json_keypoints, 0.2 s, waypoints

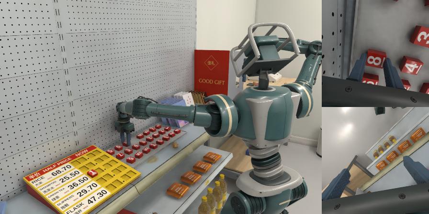R 347 -231 1262, 0 0 -100, 0 100 0, 110. L 506 508 948, 1 0 -100, -86 -50 0, 35. Base. Camera -777 798 1561, 89 -35 -30, -38 -92 -4
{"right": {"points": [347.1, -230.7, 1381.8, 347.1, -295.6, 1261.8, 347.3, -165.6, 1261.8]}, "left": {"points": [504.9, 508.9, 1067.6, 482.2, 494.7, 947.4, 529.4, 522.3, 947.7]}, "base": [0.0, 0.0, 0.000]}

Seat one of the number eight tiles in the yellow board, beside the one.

{"right": {"points": [347.5, -230.8, 1382.6, 347.5, -295.7, 1262.5, 347.7, -165.7, 1262.6]}, "left": {"points": [471.9, 532.3, 1107.6, 453.3, 521.7, 987.4, 491.9, 544.2, 987.8]}, "base": [-0.1, -0.1, 0.000]}
